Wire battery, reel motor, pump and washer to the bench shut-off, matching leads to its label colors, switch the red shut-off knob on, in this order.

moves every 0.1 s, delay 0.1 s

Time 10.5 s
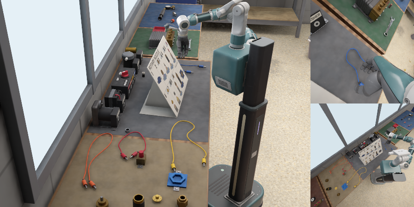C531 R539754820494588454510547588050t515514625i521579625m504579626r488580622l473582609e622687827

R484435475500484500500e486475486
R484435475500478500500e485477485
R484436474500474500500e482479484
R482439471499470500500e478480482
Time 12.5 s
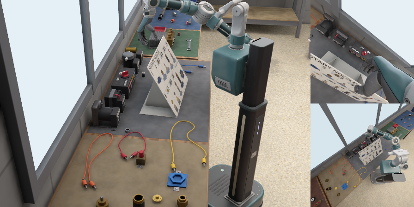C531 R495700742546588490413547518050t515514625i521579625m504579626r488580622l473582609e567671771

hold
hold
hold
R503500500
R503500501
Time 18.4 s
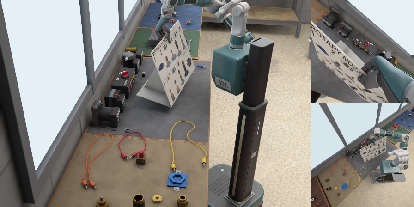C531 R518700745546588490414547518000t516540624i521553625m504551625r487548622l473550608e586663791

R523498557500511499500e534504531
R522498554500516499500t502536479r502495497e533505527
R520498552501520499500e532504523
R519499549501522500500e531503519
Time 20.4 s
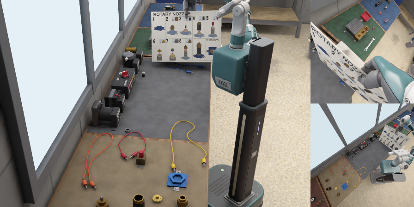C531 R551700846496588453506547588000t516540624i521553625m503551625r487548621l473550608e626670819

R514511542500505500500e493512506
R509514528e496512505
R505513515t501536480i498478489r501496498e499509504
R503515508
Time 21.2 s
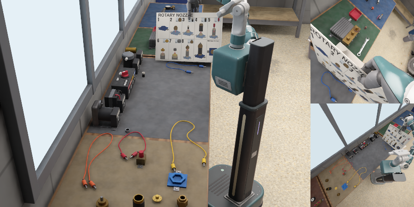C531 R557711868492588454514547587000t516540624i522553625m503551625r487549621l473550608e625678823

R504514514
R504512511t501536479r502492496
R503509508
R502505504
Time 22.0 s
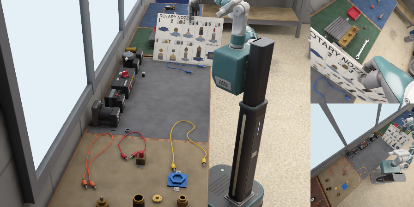C531 R560719876492588454514547587000t515540624i522552625m503552625r488551622l473550608e624682825

R500502497t500520492i498490496m501496499r501496498
Rt500499500i500499500m500499500r500499500
R500503498i500501500m500501500r500501500l500501500
Rt500499500i501502500m500502500r500502500l500502500
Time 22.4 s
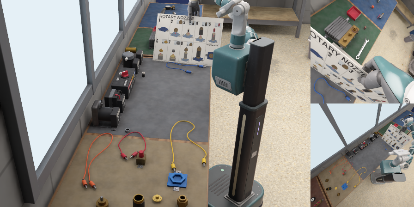C531 R560719876492588454514547587000t515539624i521553625m504552626r488551622l473551608e624683825

Rt500500499i500503500m500503500r500503500l500503500
R500498499t500499500i500503500m500504500r500504500l500504500
R501489503t500492500i500509500m500510500r500511500l499509500
R502477508501500500500t501486500i500513500m500513500r500515500l499512501
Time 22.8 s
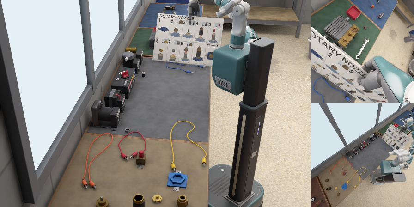C531 R560720877492588454514547587004t514536624i521555625m504555625r488554622l473553608e623683825

R502461512504501500500t501488500m500511500r500512500l499514501
R502450513508503499500t500495500r500507500
R501447503512506497500l500506500
R500453491515507496500l500503500e498474484
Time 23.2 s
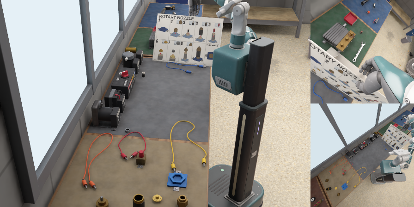C531 R560706882492590458516543589029t515524624i522567625m504568625r488568622l472568609e614679821

R500466485512505497500
R501480486507503499500
R500492492
R499498496
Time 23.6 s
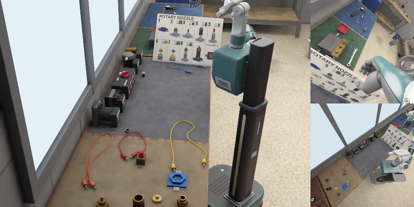C531 R560692879492596473523528593028t515525624i522568625m504568625r488568622l472571609e615670816

hold
hold
hold
hold
hold
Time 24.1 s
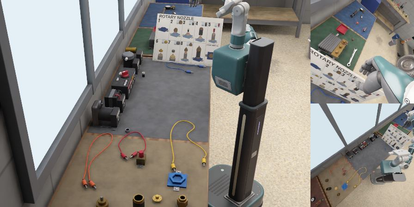C531 R560692878492596473524528593028t515525624i522568625m504568625r488569622l472571609e616670816

R499499497
hold
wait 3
Rt500496501i499506502m501497498r500499499
Rt500485502i498518503m501484486r501488492l501495499
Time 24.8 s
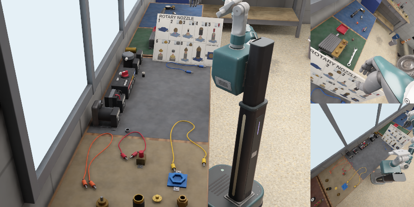C531 R560692878492596473524528593028t515525624i522568625m504568625r488569622l472571609e616670816

Rt500472501i495527501m502475467r501476476l505477488
Rt501468498i495529497m502481461r502473457l507468469
Rt501476497i496521496m502491465r500484454l505476458
Rm501500481r500496470l502490465
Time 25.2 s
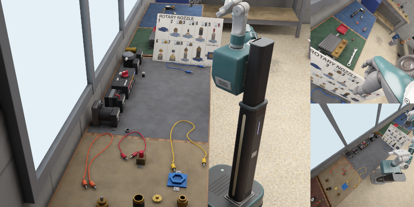C531 R560692878492596473524528593054t515500626i517594627m505544595r489545598l477548597e616670816

Rm500500491r501500490l500499482
Rm500500497r501500498l501500495
Rr501500498l501500498
Rm500500499r501500498l501500498 B498504502
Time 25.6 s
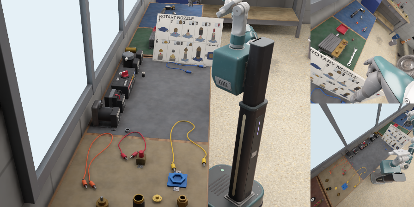C531 R560692878492596473524528593072t516488623i516606624m506544575r490540569l479538563e616670816

Rr500500498 B496511505
Rl500500498 B492520509
B488529512
R499498496501500499500 B484537516
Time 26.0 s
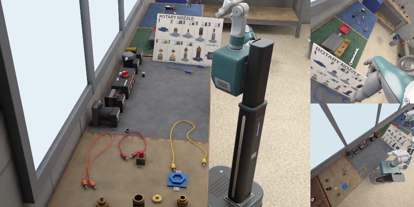C531 R555692873493596473522528593072t516488623i516606624m506544574r490540567l479538561e613670813

B481544519
B479549522
B476555524
B474560527
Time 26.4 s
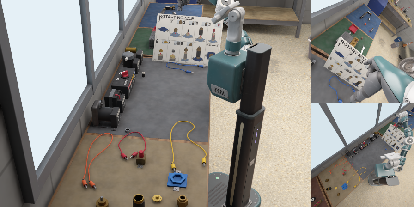C531 R538691851495596473517527595072t516488623i516606624m506544574r490540567l479538560e600669796

B472564529
B471567530
B470570531
R501500498 B469571531
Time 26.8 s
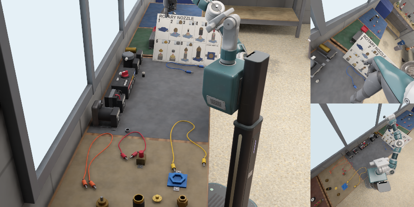C531 R516691819497596473510527596072t516488623i516606624m506544574r490540567l479538560e583669769

B469571532
B469569531
B470567530
Rl500501499 B472564528
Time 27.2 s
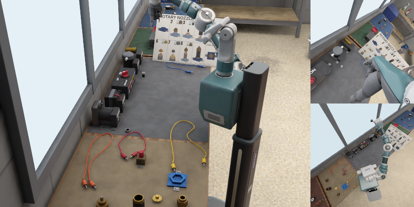C531 R495691781499596473501527596072t516488623i516606624m506544574r490540567l479538560e566670738

B474561527
B476556525
B478551523
B481544519
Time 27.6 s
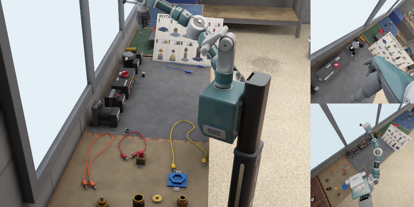C531 R480692748502596473494527596072t516488623i516606624m506544574r490540567l479539559e553670710

B485537516
B488529513
B491521510
B495513506
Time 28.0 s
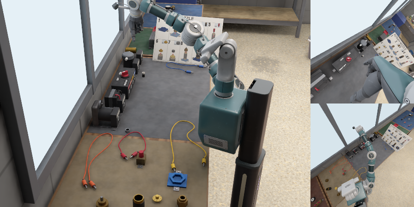C531 R472692728503596473490527596072t516488623i516606624m506544574r490540567l479539559e546670691

hold
hold
hold
hold
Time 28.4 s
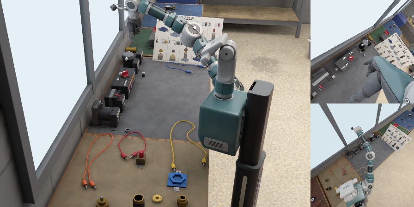C531 R470692726503596473489527596072t516488623i516606624m506544574r490540567l479539559e545670687

hold
hold
hold
hold
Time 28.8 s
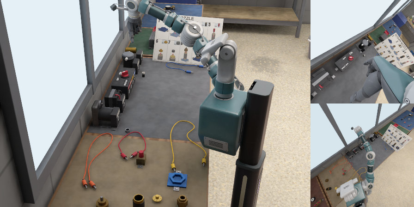C531 R470691725503596473489527596072t516488623i516606624m506544574r490540567l479539559e545670687

hold
hold
R501500496t499502501
R500505487500498501500t499512502i499495502
R499512476501495502500t499517502i499489502
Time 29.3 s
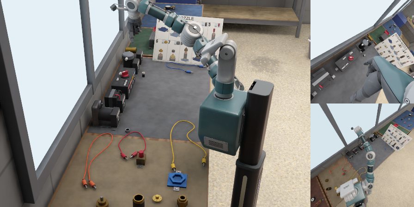C531 R470692725503596473489527596071t515489623i516606624m506544574r490540567l479539559e545670687

R497519463501488505500i500489501
R497524454501480508500t500509499i500488500
R496529446500474511500t500508499i500490499e535511524
R495532442499471512500t500510499i500488500e531514522
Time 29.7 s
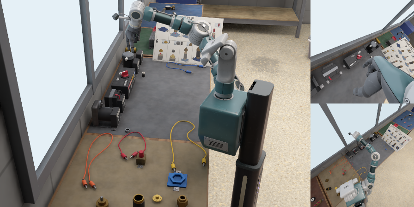C531 R469700710500597475469524592046t515506625i515591625m506544574r490540567l479539559e555671694

R494533440497471512500t500513500i500487500e523518519
R493534440496471512500t500512500i500487500e516522518
R493535440495472511500t500509500i500488500e509523515
R493535440494472510500t500501500i500499500e503523513
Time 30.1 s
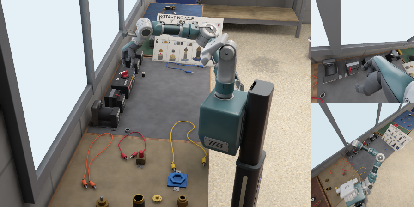C531 R467713687495596471433519571025t515520624i515576625m506544574r490540567l479539559e565677702

R493535440493473509500t501510498i501488498m500500498r500501498l500500499e498525511
R492536440492473509500t501500500i500497500m500500501r500501500l500499500e493525509
R492537441492473508500t500503500i500496500m500500501e488526507
R492537441491472508500t500505499i500495499m500500501r499500500e483528505
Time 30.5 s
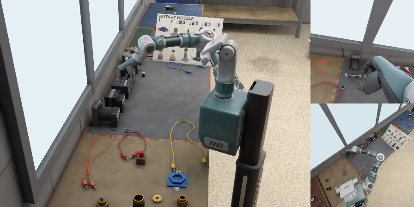C531 R464726666496593462412515545015t515526623i516567624m506544573r490540565l478539559e565685706

R492537441490472507500t502521494i503480494m500500497r500500497l501501498e477531502
R492538442489471506500t500500501i500501501m500500499r500499500l501501500e471536499
R492538442488470505500m500500501r500500501e467540496
R491539443488469504500i498512503m500500502e461548491
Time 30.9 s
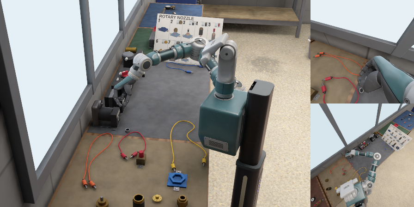C531 R462742640507586450400509501003t516534622i517560624m506543573r490540565l479539559e556696707

R491539444487468503500
R492540445486467501500
R494538450488472500500
R496535455491479500500
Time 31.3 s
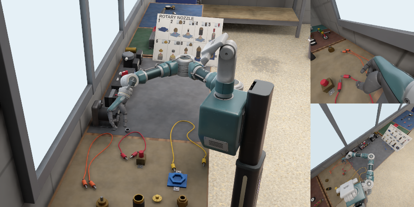C531 R459757618529577443410503457015t515525625i515568625m506543574r490540566l479539559e540717701

R498528466495488500500
R500520477e487516486
R501511489500499500500e494504494
hold
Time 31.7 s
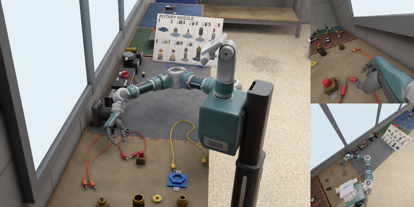C531 R459767607538573443417500444015t515525625i515568625m506543574r490540566l479539559e530730692

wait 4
R500500499
R500500500
hold
hold
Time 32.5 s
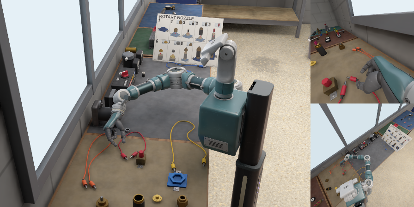C531 R459768606538573444417500444015t515525625i515568625m506543574r490540566l479539559e529730691

hold
R503502493
R506505487
R509508483
R510511483500501500500
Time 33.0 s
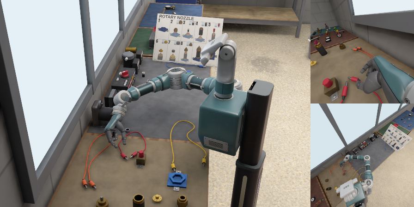C531 R460769604538573444417500444015t515525625i515568625m506543574r490540566l479539559e529730691

R509514485
R507517489
R504517493
R501515496e500507498
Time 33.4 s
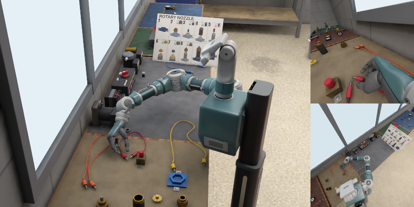C531 R463775599538573443417500445015t515525625i515568625m506543574r490540566l479539559e529733690

R500511498e499504498
R500507499
R501503499
hold
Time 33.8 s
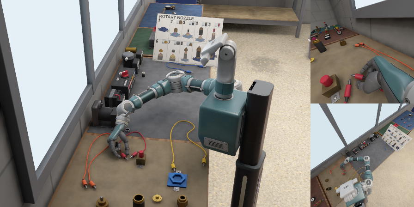C531 R463779598538573443417500445015t516525625i515568625m506543574r490540566l479539559e529735690

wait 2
Rt499507499i500496500
R502500498
Rt499507500
Ri500496500
Rt499503500i500496500
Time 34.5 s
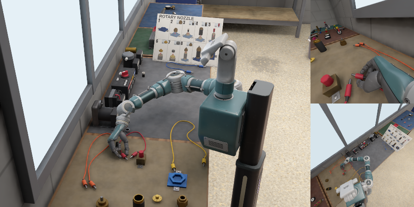C531 R464779598538573443417500445008t516531624i516565625m506543574r490540566l479539559e529735690

Rt499505500i500496500
Rt499506500i500495500
Rt499502500i500499500
Rt500511496i501490497m500500499r500500499l500500499
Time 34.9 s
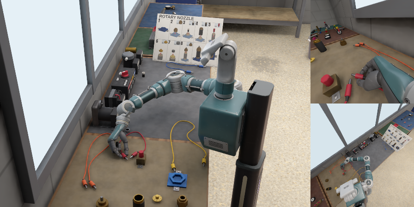C531 R464779598538573443417500445005t516533625i515562626m506543574r490540566l479539559e529735690

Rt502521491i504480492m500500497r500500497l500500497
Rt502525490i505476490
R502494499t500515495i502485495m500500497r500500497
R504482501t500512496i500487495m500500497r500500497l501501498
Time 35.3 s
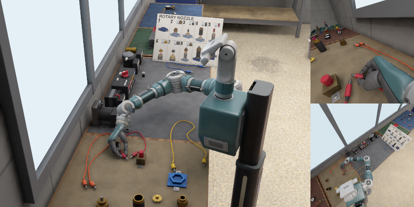C531 R464779598538573443417500445002t516535624i518561626m506544572r490540564l479540557e529735690

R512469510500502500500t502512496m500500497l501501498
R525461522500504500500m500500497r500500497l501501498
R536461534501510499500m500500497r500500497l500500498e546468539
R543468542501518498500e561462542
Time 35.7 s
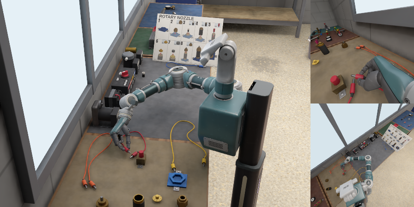C531 R466771601537573443416500446002t514535624i516560625m506544569r490540561l479540555e534729696

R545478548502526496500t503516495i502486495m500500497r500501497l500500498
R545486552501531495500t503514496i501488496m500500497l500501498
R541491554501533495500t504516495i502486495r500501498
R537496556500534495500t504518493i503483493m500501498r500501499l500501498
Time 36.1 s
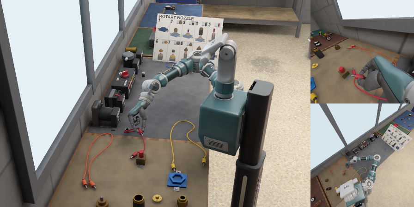C531 R485759622519573435403504477002t515535624i516560625m507544565r490541558l478541552e562714712

R531500558500534494500t504521492i504480492m500501498r500501499
R527503560499534494500t503524490i504478490
R523505561499534494500t503526488i504475488r499501499
R520507563499534495500t504527487i503474487r499501499
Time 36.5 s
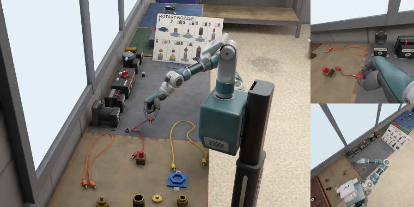C531 R497758645492572431403511523002t516535624i518560625m507545563r490542556l478542551e595713715

R518507563499534495500t504527488
R516507564498534495500
R513506564497534496500
R510506564497534497500
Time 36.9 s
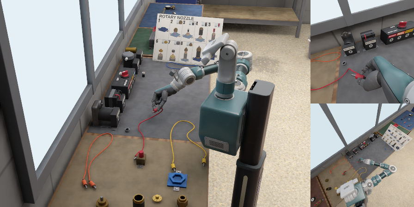C531 R503760671466572439425518563002t516536624i516559625m507545563r489543556l478542551e617717710

R506506563497534497500
R502506563497535497500
R496507562496535498500
R489509561496534498500
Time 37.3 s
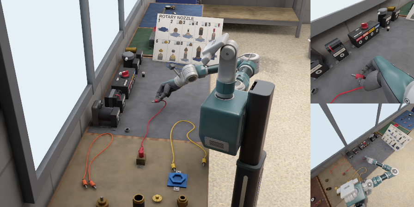C531 R505763697444571457462524589002t516536624i516559625m507545562r489543556l478542551e623717707

R478512557496531499500
R466515552497527499500
R459515542498520500500
R456511530499511500500
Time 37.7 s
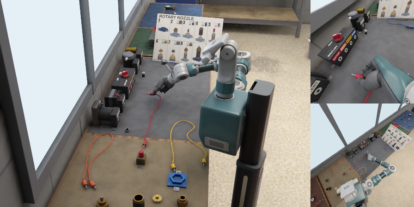C531 R497768722431570480503530595002t516536624i516559625m507545562r489543556l478542551e611717712

R462506518500505500500
R472502508
R484500503
R493499500t502520492i503481492r500501500
